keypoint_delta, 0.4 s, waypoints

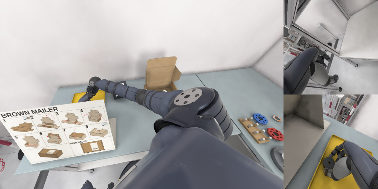R -367 598 345, 6 96 -29, -98 1 -18, 21, tips 16 21 124, 16 70 125, 7 43 69, -10 40 61, -21 39 55. L -322 860 -60, -24 97 -2, 76 17 -63, 27, tips 15 -17 125, 15 -75 125, 6 -43 75, -10 -41 66, -22 -39 60. Base. Head -50 51. Camera 1466, 0 77 63, 100 0 0

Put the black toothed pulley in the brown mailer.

R502487500487500498515500503t501518496i501482495m500500496r500501496l500501497 L500500501496499503503501497t499500499i500500500m500500500r500501500l500500499 B500500500
